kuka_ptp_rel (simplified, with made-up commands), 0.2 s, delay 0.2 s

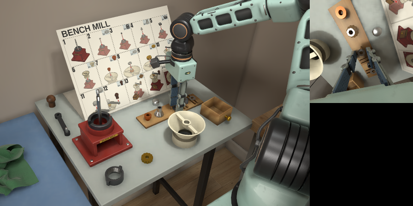R joints -118 -62 -114 103 -65 64 -51, 503 -148 30, -1 0 -100, 98 -18 -1, 33. Torso joints 424. Base. Camera -117 405 679, 63 -47 -62, -57 -82 5

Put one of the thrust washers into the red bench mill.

PTP_REL {A1 -0.03, A2 -0.03, A3 -0.03, A4 -0.02, A5 -0.04, A6 -0.05, A7 0.01}
GRIP(22.2)
